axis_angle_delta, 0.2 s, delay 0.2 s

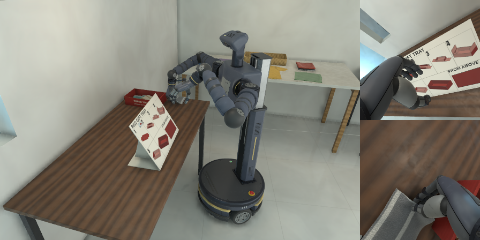R 362 -424 814, -26 -42 -87, 45 75 -49, 1, tips 18 37 126, 21 55 127, 4 51 126, -12 47 122, -27 49 110. L 460 170 1096, 13 -3 -99, -97 22 -14, 52, tips 15 -13 124, 21 -80 125, 4 -80 125, -13 -80 122, -28 -82 110. Base. Camera 753 1400 1703, -20 -84 -50, -97 24 -1

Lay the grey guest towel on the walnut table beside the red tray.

right position: 2.2 3.6 0.0; rotation: -0.90 0.44 0.02 1.7; gripper: 0.0; thumb: -0.1 2.1 -0.7; index: -0.1 -1.1 -0.4; middle: 0.0 -0.5 -0.3; ring: 0.0 0.0 0.0; little: 0.0 0.0 0.0
left position: 0.0 0.0 0.0; gripper: 5.2; thumb: 0.0 0.0 0.0; index: 0.0 0.1 0.0; middle: 0.0 0.0 0.0; ring: 0.0 0.1 0.0; little: 0.0 0.1 0.0
base: 0.0 0.0 0.0
